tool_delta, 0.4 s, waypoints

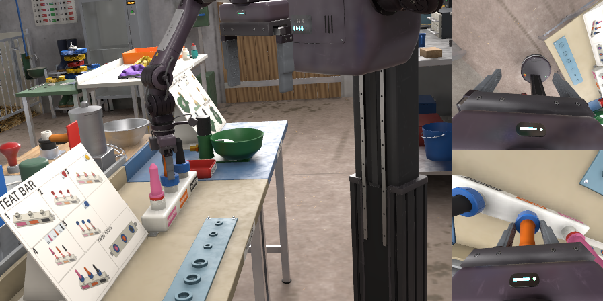R -217 530 1642, 0 100 0, 26 0 -96, 52. L 37 157 913, 0 100 0, -64 0 77, 110. Base. Camera 639, -3 28 96, 100 9 0

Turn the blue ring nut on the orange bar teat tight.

R500499500500500599492 L500500500500500500500 B500500500
